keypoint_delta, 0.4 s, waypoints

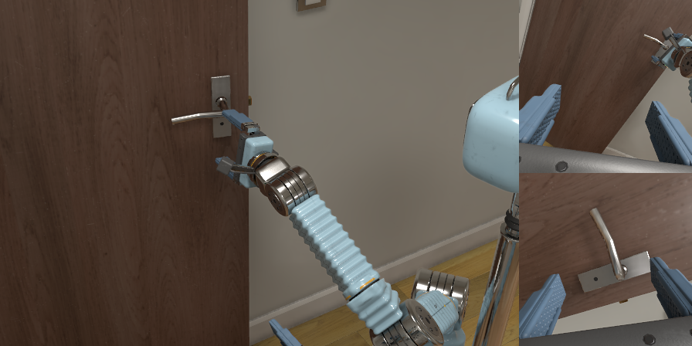R -60 767 1241, -54 3 84, 14 -98 13, 94. L -11 840 755, -50 7 86, 82 -29 50, 94. Camera 1783, 0 57 82, 100 -1 0

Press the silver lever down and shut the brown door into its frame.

R464511482510492513491488490 L500500500500500500500499500
